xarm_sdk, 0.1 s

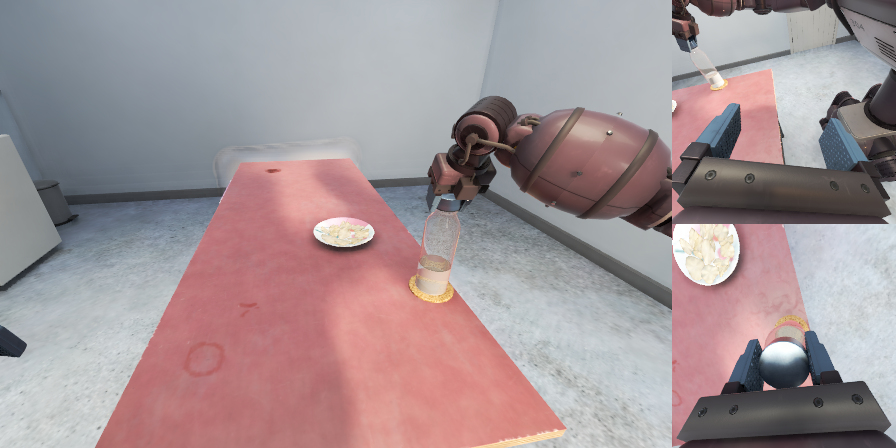R 848 -316 216, 45 -4 -89, -11 -99 -1, 48. L 492 218 249, -9 -96 -26, -93 17 -34, 94. Camera 355 -14 438, 88 -14 -45, -16 -99 0
right.set_servo_cartesian([848.0, -315.8, 216.2, -179.2, -26.9, -6.9])
right.set_gripper_position(433)
left.set_servo_cartesian([491.9, 217.8, 249.0, -127.2, -65.0, -150.7])
left.set_gripper_position(850)

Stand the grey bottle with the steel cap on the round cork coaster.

right.set_gripper_position(794)
left.set_servo_cartesian([491.8, 217.8, 249.2, -127.2, -65.0, -150.7])
